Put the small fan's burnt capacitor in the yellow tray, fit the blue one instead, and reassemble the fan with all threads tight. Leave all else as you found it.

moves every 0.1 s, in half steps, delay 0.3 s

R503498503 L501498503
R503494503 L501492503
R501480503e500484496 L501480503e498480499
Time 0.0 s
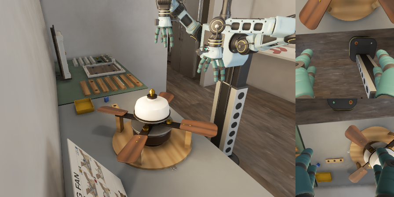C527 R519551520500600500535500406112t519434631i519566631m481566631r481434631e543511591 L573579467500600500465500594112t519566631i519434631m481434631r481566631e646526446

R501462503e499464497 L503462503e498462499
R502446505e499450497 L503446503e498446499
R502442505e502448496 L503440503e499444502
R502444505e502450496 L503442503e499446502
R501454503e499454497 L501454503e498450499
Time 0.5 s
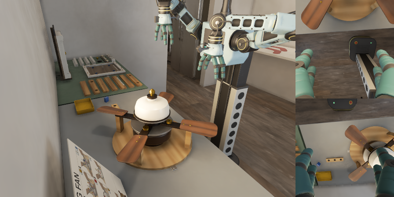C527 R519545519500600500535500406112t519434631i519566631m481566631r481434631e543505591 L573573467501600500465500594112t519566631i519434631m481434631r481566631e646521446

R501472503e498468499 L501472503e498466499
hold
hold
hold
B501501500
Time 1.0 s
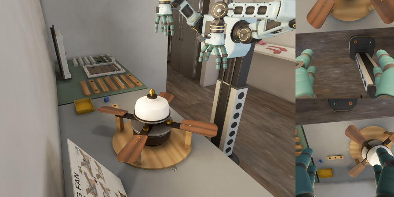C527 R519537520500600500535500406112t519434631i519566631m481566631r481434631e543497591 L573564467501600500465500594112t519566631i519434631m481434631r481566631e646512446

B505505501
B512511502
B519519504
B526526505
B533532507
B538537508
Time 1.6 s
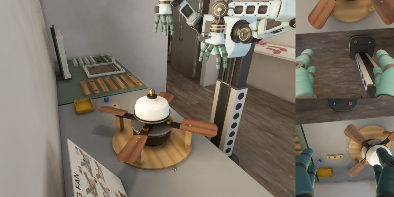C527 R519536518500600500536500407112t519434631i519566631m481566631r481434631e541496588 L572564465500600500464500593112t519566631i519434631m481434631r481566631e645512443

B542541508
B545544508
B547545509
B547546510
B547546510
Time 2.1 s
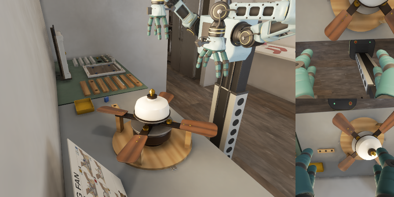C527 R508537490500600500538500408112t519434631i519566631m481566631r481434631e530496562 L563564438501600500462500592112t519566631i519434631m481434631r481566631e637512420

B545544509
B542541508
B538537507
B533532506
B527526505
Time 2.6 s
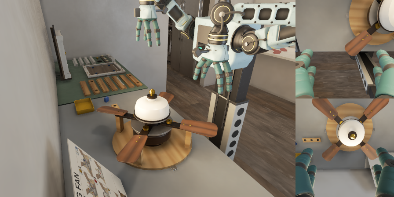C527 R496537452500600500541500409112t519434631i519566631m481566631r481434631e516496526 L553564403501600500459500591112t519566631i519434631m481434631r481566631e628512388

B520519504
B513512503
B505506502
hold
hold
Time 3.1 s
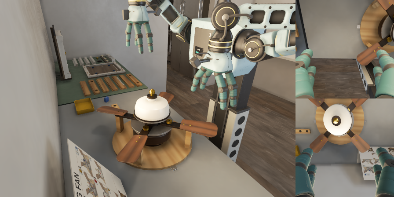C527 R489537427500600501544500410112t519434631i519566631m481566631r481434631e506496501 L547564379501600501457500590112t519566631i519434631m481434631r481566631e622512365

hold
hold
hold
hold
hold
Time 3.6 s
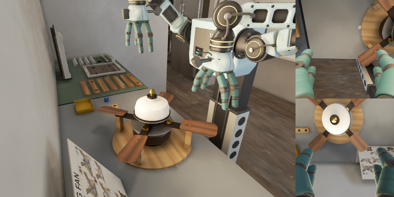C527 R490536427500600500544500410112t519434631i519566631m481566631r481434631e506496500 L548564379500600500456500590112t519566631i519434631m481434631r481566631e622512365

hold
hold
hold
hold
hold
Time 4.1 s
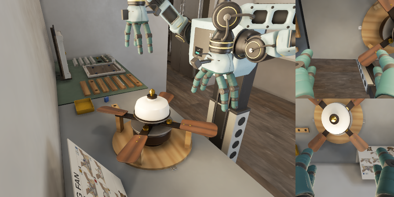C527 R489537426500600500544500410112t519434631i519566631m481566631r481434631e506496500 L547564379500600500456500590112t519566631i519434631m481434631r481566631e622512365

L499500502499500502500
L492504498495500506500
L479510493492500514500
L463516485486500520500
L448520478482502529500
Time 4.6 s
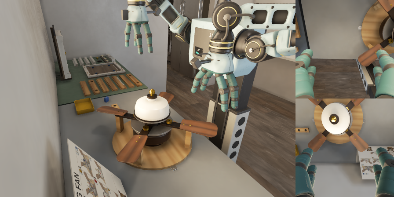C527 R489537426500600500544500410112t519434631i519566631m481566631r481434631e506496500 L547564378500600500456500590112t519566631i519434631m481434631r481566631e622512365

L432520475477506540500
L420516477475512550500e505518494
L407506482473520558500e505520494
L399490491470530565500e505522494
L393472504467542573500e510528493
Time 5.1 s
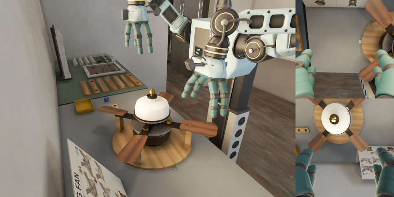C527 R489537426500600500544500410112t519434631i519566631m481566631r481434631e506496500 L537568374483598490457502590112t519566631i519434631m481434631r481566631e622513364

L394448520458558577500e514534493
L402422532444574580500e519540493
L415394540423588581500e522544495
L436374548395596580500e524548496
L460368554364598581500
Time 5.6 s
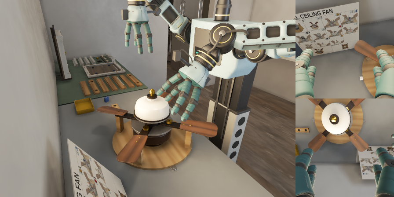C527 R489537426500600500544500410112t519434631i519566631m481566631r481434631e506496500 L510563372429568481485512598112t519566631i519434631m481434631r481566631e623518363

L486380564335594583500
L511410577311590585500
L530454593300584586500
L544506601294584588500
L552554598297586587500
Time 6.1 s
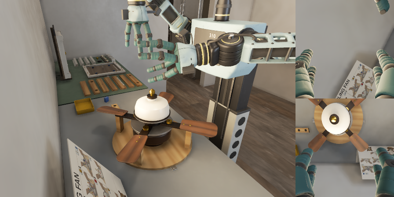C527 R489537426500600500544500410112t519434631i519566631m481566631r481434631e506496500 L498535384402508516514591538112t519566631i519434631m481434631r481566631e628529362

L557590583305592584500e461556484
L558610562318598580500e450550484
L557612535333604571500e442532482
L553604509350606559500e438508482
L549590485366606547500e437494484
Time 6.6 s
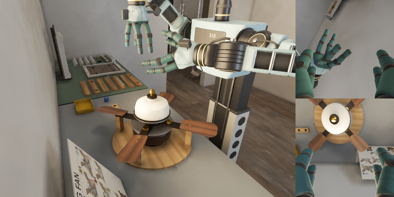C527 R489537426500600500544500410112t519434631i519566631m481566631r481434631e506496500 L509542405429517568437529427112t519566631i519434631m481434631r481566631e623541360

L543572460379604535500e438484487
Re499500497 L537556442391598522500e441478490
Re499502497 L533538427400590511500e446472493
L530520421411580503500e451470497
L526504419423570495500e456466500
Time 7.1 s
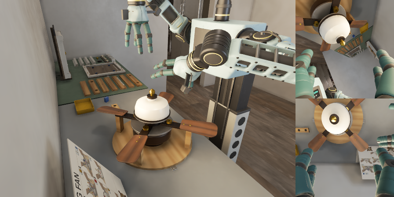C527 R489537426500600500544500410112t519434631i519566631m481566631r481434631e506496500 L520563405465568565413451504112t519566631i519434631m481434631r481566631e613541357

L523492427434560490500e462466500
L521484435446548488500e471470502
L517482448457536489500e477474503
L513482462467526489500
L508486477479516493500
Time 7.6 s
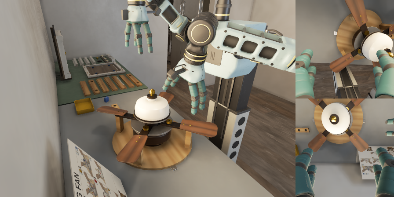C527 R489537426500600500544500410112t519434631i519566631m481566631r481434631e506496500 L528568384493598519445481581112t519566631i519434631m481434631r481566631e603533356

L504492491
hold
L501498503498500499500
hold
hold
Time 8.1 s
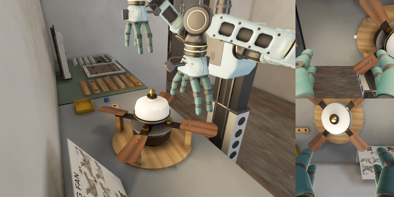C527 R489537426500600500544500410112t519434631i519566631m481566631r481434631e506496500 L530566377500600501458499591112t519566631i519434631m481434631r481566631e601531357

hold
hold
L502498505
L504498506
hold
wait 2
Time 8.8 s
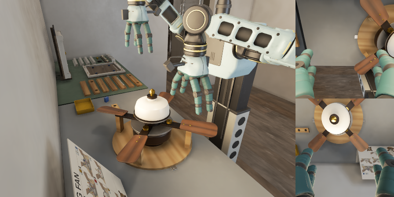C527 R489537426500600500544500410112t519434631i519566631m481566631r481434631e506496500 L530566377500600500458500591112t519566631i519434631m481434631r481566631e601531357

Rt500504500i500496500m500496500r500504500 L501520503t500495500i500505500m500505500r500495500
Rt500512500i500488500m500488500r500512500 L501540503t500488500i500512500m500512500r500488500
L501550503t500488500i500512500m500512500r500488500
Rt500511500i500489500m500489500r500511500 L501546503t500489500i500511500m500511500r500489500
Rt500511499i500490499m500490499r500510499 L501532503t500489500i500511500m500511500r500489500
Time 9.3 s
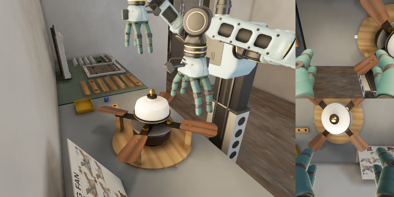C527 R489537426500600500544500410107t519439631i519562632m481562632r481438632e506496500 L530569377500600500457500590106t519561631i519438631m481438631r481562631e601532357

Rt500511500i500489500m500489500r500511500 Lt500489500i500511500m500511500r500489500
Rt500511500i500489500m500489500r500511500 Lt500489500i500511500m500511500r500489500
Rt500512500i500488500m500488500r500512500 Lt500489500i500511500m500511500r500489500
Rt500510500i500489500m500489500r500511500 Lt500496500i500510500m500510500r500490500
Rt500505500i500495500m500495500r500505500 Lt500496500i500504500m500504500r500496500
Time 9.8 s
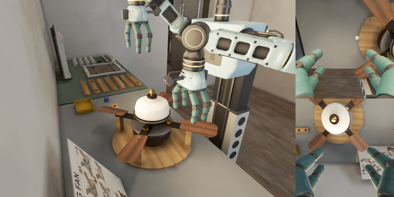C527 R489537426500600500544500410076t519455631i519547631m481547631r481453631e506496500 L530576377500600500458500591075t519545631i519454631m481454631r481546631e602534356

Rt500503500i500495500m500495500r500505500 Lt500497500i500504500m500504500r500496500
R502498505t500504499i500495499m500495499r500505499 Lt500491499i500511499m500511499r500489499
R503498508t500512498i500482497m500482497r500518497 Lt500499500i500501500m500501500r500499500
Rt500505499i500493499m500493499r500507499 Lt500501500i500500499m500500499r500500499
Rt500497501i500502501m500502501r500498501 Li500497500m500497500r500503500
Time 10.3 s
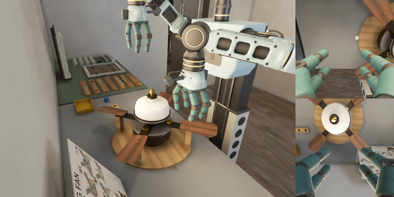C527 R489537426500600500544500410052t519466631i519535631m481535631r481465631e506496500 L530576377500600500457500591053t519534631i519465631m481465631r481535631e602534356

Ri500507501m500507501r500493501 Lm500498500
Ri500506501m500506501r500494501 Li500499500
hold
hold
R499504506501500503500
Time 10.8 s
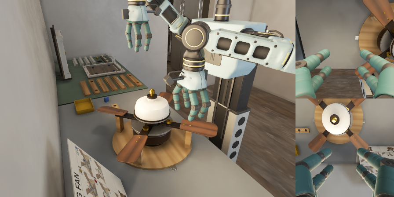C527 R489537427500600500544500410048t519467631i519532631m481532631r481468631e506496501 L530576377500600500457500591054t519535631i519465631m481465631r481535631e602534356

R494510508502500505500
R486518511502500510500
R478526514503500517500e485510509
R472532518505500522500e479514512
R468538521504498526500e475516517
R465540519501496531500e473518521
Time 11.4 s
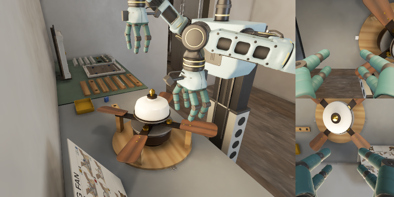C527 R488538427497600501544502410050t519467631i519533631m481533631r481467631e506496501 L530576377500600500457500591054t519535631i519465631m481465631r481535631e602534356

R463542518499494537500e471522524
R463538514496490542500e469524525
R464534507490486546500e466528531
R470524499482480549500e464530534
R479514493474476552500e464534541
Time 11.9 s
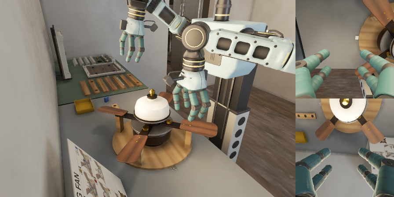C527 R480547431475597503544514411050t519467631i519533631m481533631r481467631e500499506 L530576377500600500457500591054t519535631i519465631m481465631r481535631e602534356

R495500482464470554500e465538543
R515484472453464553500e465542548
R540466457439456547500e468544551
R573450432420444531500e467552553
R601446410407434506500e470558546
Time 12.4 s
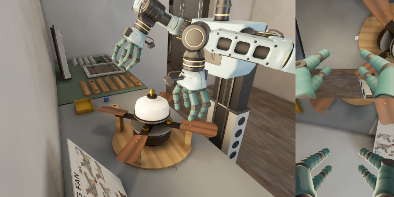C527 R473552428439576478552518417050t519467631i519533631m481533631r481467631e491508517 L530576377500600500457500591054t519535631i519465631m481465631r481535631e602534356

R611454401413428478500e477554531
R604468407428426456500e485544519
R594474420444428446500e488536512 L501498503
R588478442453428439500e490534507
R585478464463426437500e491534505
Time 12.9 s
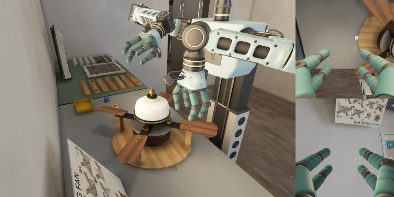C527 R489542411451539422580484442050t519467631i519533631m481533631r481467631e486517524 L530576377500600500457500591054t519535631i519465631m481465631r481535631e602534356

R580478488469422437500e491536505
R575478514477420439500
R572482540485418442500e494534499
R570488563491416448500e495532496
R572500588504410458500e496530494
